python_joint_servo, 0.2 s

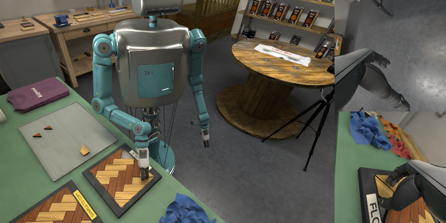R joints 13 13 -38 95 -17 -70 57, 459 -140 837, 8 -2 -100, 97 -24 8, 41, tips 14 21 124, 24 76 125, 7 77 126. L joints -15 14 0 55 1 -20 -1, 152 391 576, -34 24 -91, -94 -1 34, 96, tips 15 12 123, 21 -106 124, 4 -106 125. Torso joints 415. Base. Camera 944 -236 1680, -70 27 -66, 30 95 7
right.servo_j([0.233, 0.230, -0.661, 1.663, -0.302, -1.227, 0.989])
right.gripper.move(0.041)
right.move_thumb(0.014, 0.021, 0.124)
right.move_index(0.024, 0.076, 0.125)
right.move_middle(0.007, 0.077, 0.126)
left.servo_j([-0.261, 0.245, 0.000, 0.956, 0.009, -0.344, -0.009])
left.gripper.move(0.096)
left.move_thumb(0.015, 0.012, 0.123)
left.move_index(0.021, -0.106, 0.124)
left.move_middle(0.004, -0.106, 0.125)
torso.move(0.415)
base.move(0.000, 0.000, 0.000)

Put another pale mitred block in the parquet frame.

right.servo_j([0.245, 0.222, -0.674, 1.644, -0.316, -1.218, 1.006])
right.gripper.move(0.046)
right.move_thumb(0.015, 0.015, 0.124)
right.move_middle(0.007, 0.076, 0.125)
left.servo_j([-0.262, 0.246, 0.000, 0.958, 0.010, -0.346, -0.009])
